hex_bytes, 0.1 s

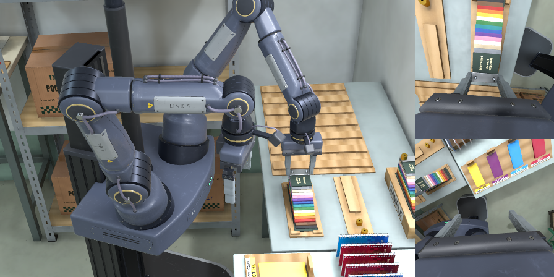R 36 856 966, 0 100 0, -34 0 -94, 110. L 228 1100 1279, 1 100 0, -100 1 0, 57. Base. Camera 1170, -2 61 80, 100 4 0

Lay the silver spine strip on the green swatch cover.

80080080080080080000080080080080080080057F800800800
